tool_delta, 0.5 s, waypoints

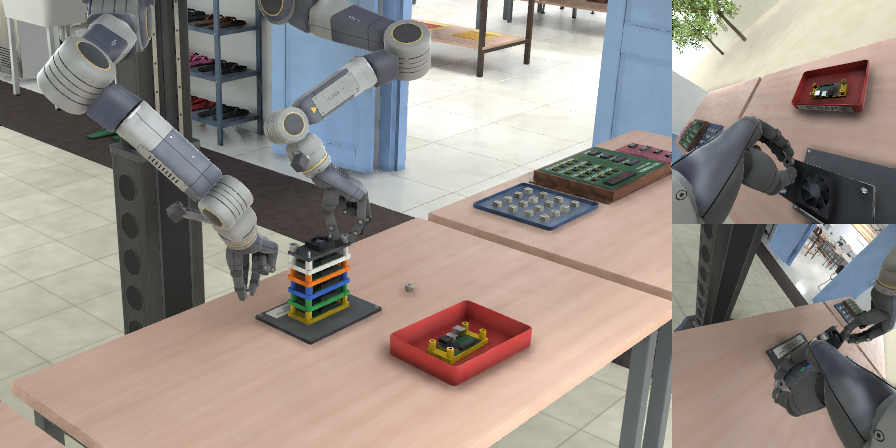R -151 769 1621, 0 100 0, 28 0 96, 9, tips 16 34 124, 24 58 125, 6 58 125, -10 43 56, -22 42 51. L 28 724 1780, 0 100 0, -100 0 -1, 14, tips 15 -29 124, 24 -58 125, 6 -59 125, -10 -40 66, -21 -39 59. Base. Camera 1686, 0 37 93, 100 -1 0

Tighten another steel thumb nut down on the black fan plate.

R500500500500500500491t502512496i498494498m500494497r500500500l501500500 L501500499500500610486t500492498i499502499m500504499r500500497l501500497 B500500500
